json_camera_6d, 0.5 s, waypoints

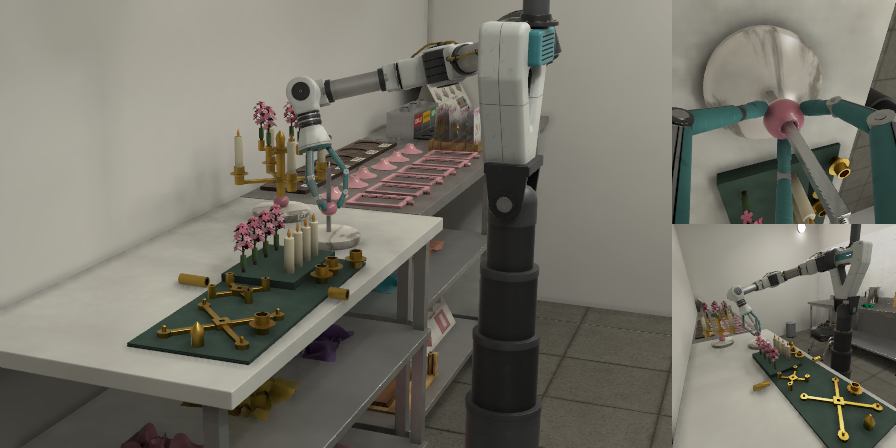R -19 -45 2594, 22 98 -2, 56 -15 -82, 36, tips 0 -24 199, 21 12 199, -21 12 199. Base. Camera 728, 0 -97 -26
{"arm": {"position": [-0.019, -0.045, 2.594], "rotation": [0.799, -0.163, 0.578, 0.560, -0.146, -0.815], "gripper": 0.036, "thumb": [0.000, -0.024, 0.199], "index": [0.021, 0.012, 0.199], "middle": [-0.021, 0.012, 0.199]}, "base": [0.000, 0.000, 0.000]}

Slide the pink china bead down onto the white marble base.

{"arm": {"position": [-0.019, 0.000, 2.607], "rotation": [0.800, -0.162, 0.578, 0.561, -0.141, -0.816], "gripper": 0.021, "thumb": [0.000, -0.015, 0.197], "index": [0.006, 0.004, 0.195], "middle": [-0.006, 0.005, 0.194]}, "base": [0.000, 0.000, 0.000]}
